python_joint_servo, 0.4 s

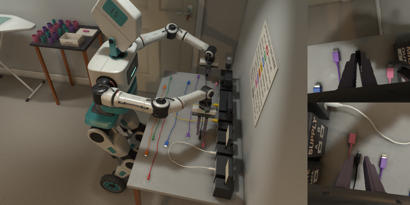R joints 87 8 -96 56 -100 96 -42, 573 -131 45, 0 -30 -95, -100 0 0, 23. L joints 100 42 -123 62 -87 76 -70, 572 458 41, 0 30 -95, 100 0 0, 11. Torso joints 284. Base. Camera 535 -1110 1159, -18 72 -68, 98 22 -2
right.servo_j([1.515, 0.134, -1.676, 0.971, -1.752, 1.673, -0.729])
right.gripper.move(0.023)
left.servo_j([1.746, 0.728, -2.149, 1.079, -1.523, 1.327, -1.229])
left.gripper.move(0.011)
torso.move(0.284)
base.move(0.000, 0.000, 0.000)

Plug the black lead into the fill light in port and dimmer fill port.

right.servo_j([1.468, 0.118, -1.698, 0.940, -1.776, 1.623, -0.729])
left.gripper.move(0.000)
